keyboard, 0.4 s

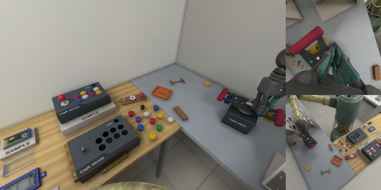R 528 420 395, -1 99 -12, -100 0 9, 7. Base. Camera 574, 0 65 76, 100 0 0

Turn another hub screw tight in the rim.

> a5 w2 e17 z15
